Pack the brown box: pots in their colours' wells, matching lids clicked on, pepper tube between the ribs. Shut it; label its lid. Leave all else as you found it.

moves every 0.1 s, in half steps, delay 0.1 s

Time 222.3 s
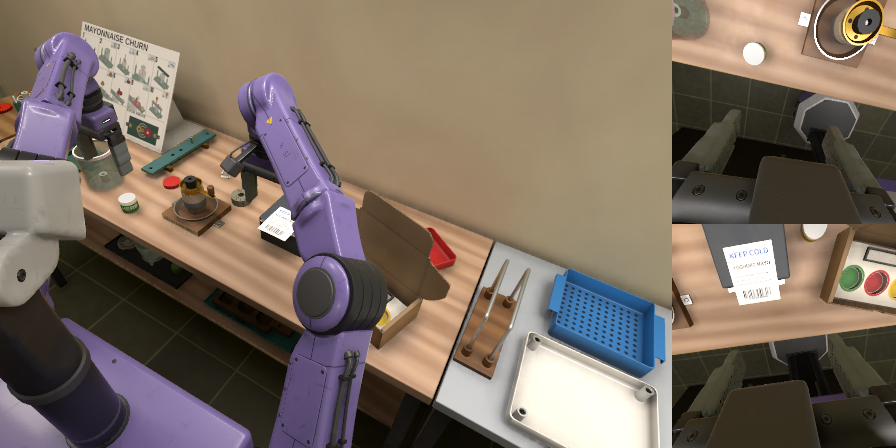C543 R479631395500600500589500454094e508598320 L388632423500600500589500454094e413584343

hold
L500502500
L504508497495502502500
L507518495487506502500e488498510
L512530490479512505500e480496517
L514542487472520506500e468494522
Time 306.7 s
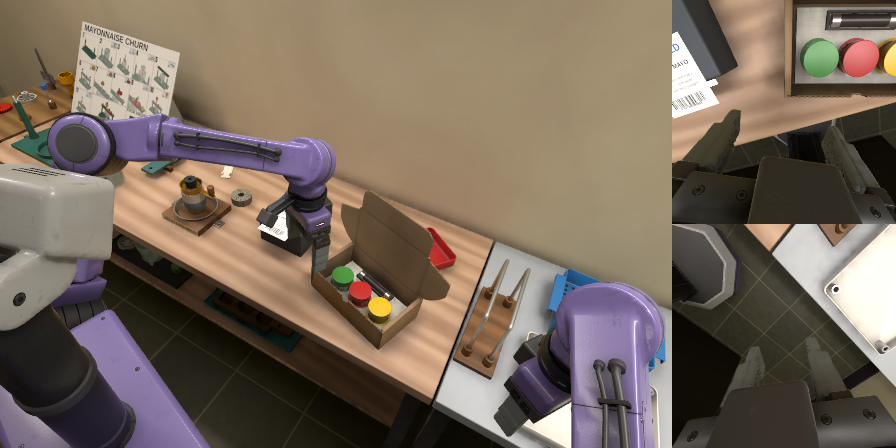C543 R570634300500600500591500542049e541606226 L495651385500600500552500415094e411591381

hold
hold
hold
hold
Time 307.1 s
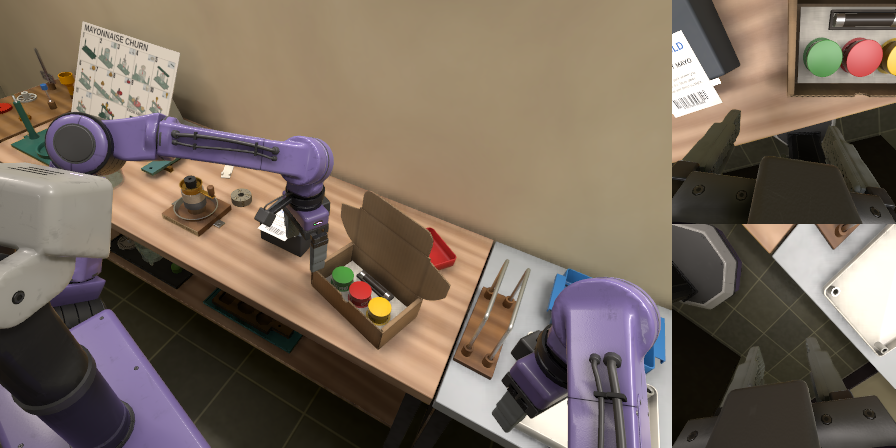C543 R570634301500600500590500543049e541606227 L494651385500600500552500415094e411591381

R494500533502496501477 L499490502499510497460 B500500500
R491500565505490503500 L504478502500522496460
R485502603508486506500 L505468507498534495460
R481502623510484507500 L509468514498540495473
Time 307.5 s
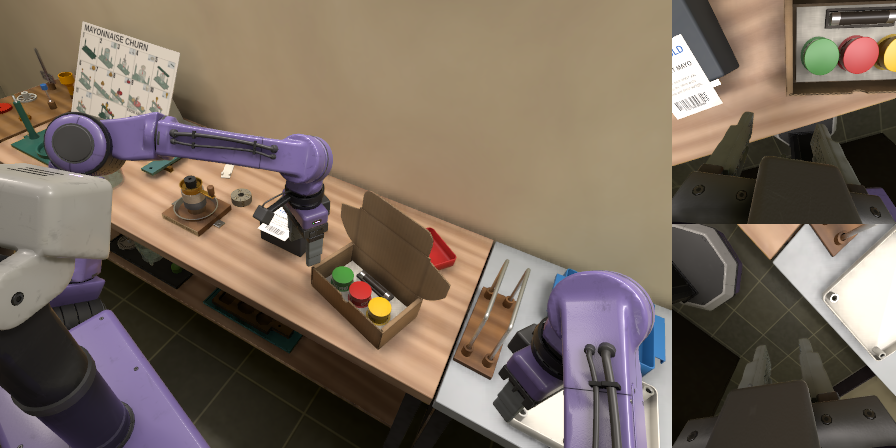C543 R569633305499600501589500545026e542605230 L495650385501600499548499412053e410592381

R480502634511482508500 L515472519499542493500
R480502638512480506500e511494605 L520476522499544493500
R480502638514482507500e508502610 L524480528499544493500
R480502638514482507500e501508614 L524484531499544493500
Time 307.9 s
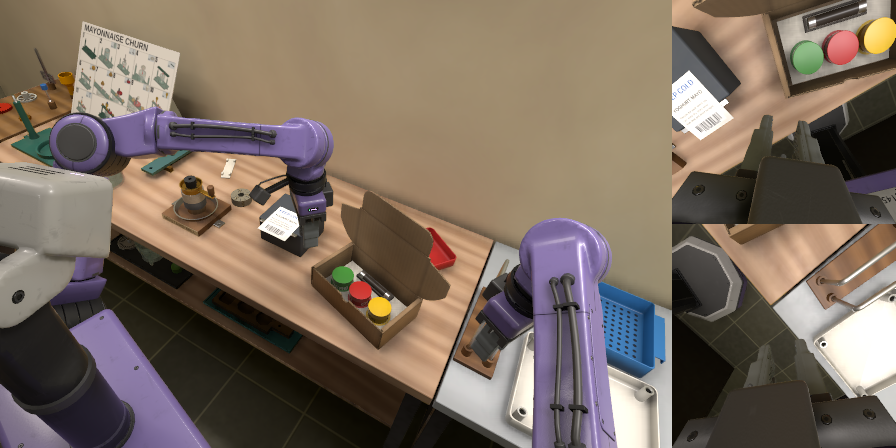C543 R565634330494600507583501555026e544602252 L497644388505600498521497402026e411595385

R478502637514482507500e492512618 L527488534499542493500
R478502633512482506500e487516620 L527486534499542493500
R481502614511484506500 L527488534499544493500
R487502590509488505500 L527486534499544493500
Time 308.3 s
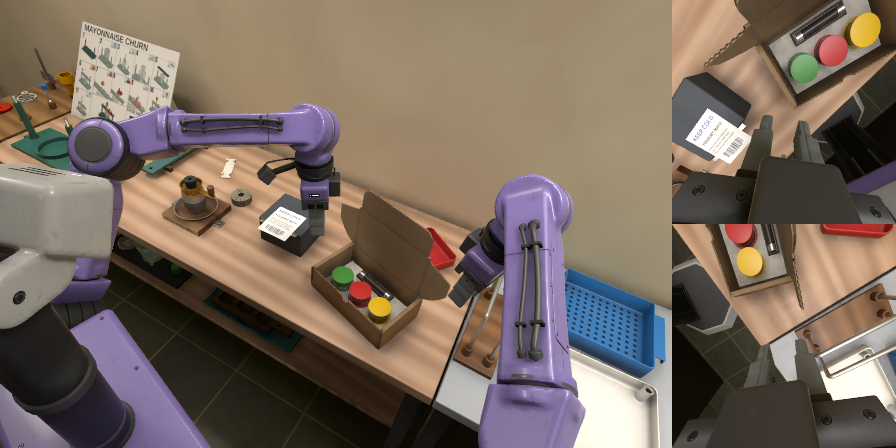C543 R562634351489599512578501563026e542603268 L501642394508600496498496400026e414598387

R492500554 L528488533499544493500
R497498523504496500500 L528486533499542493500
L527486530500542491500e532528512
L527484530500542491500
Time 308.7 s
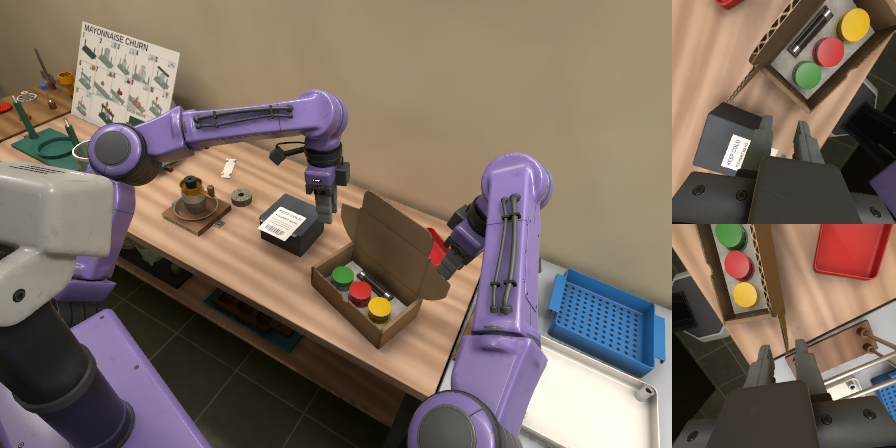C543 R560634363486598515574501567026e539606280 L506639400511599492471496404026e419602390

R500500500 L527486534499544493500
L526486536499544493500
L527488534499544493500
L526486532499542493500
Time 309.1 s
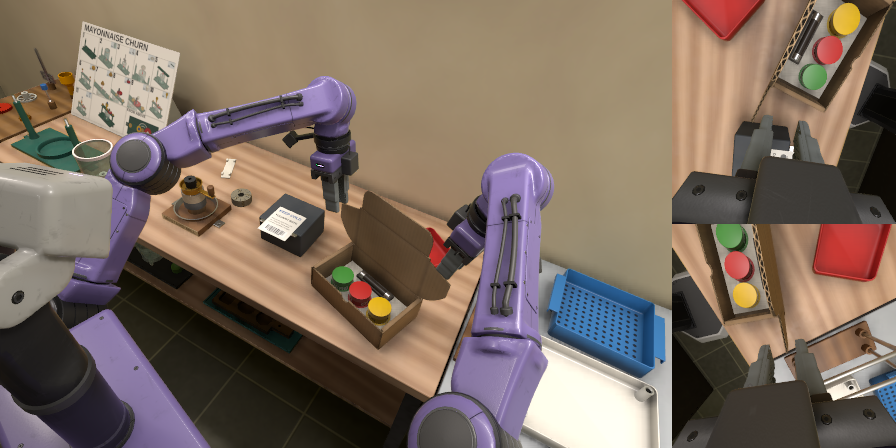C543 R560634363486598515574500568026e539606280 L511637406513599488446497416026e427607390

L522488527499534493500
L518492521501528494500
L510496512
L504498505
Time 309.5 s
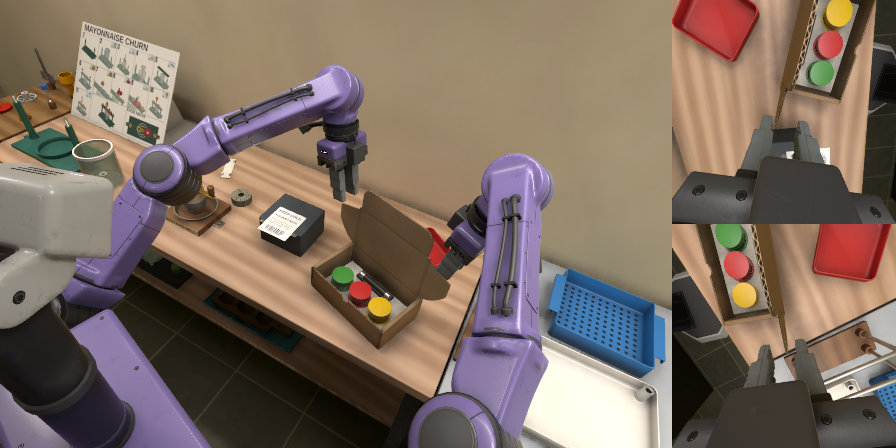C543 R560634363486598515574500568026e539606280 L515635412514598485427500431026e436611388

hold
L500498500500500500500
hold
hold
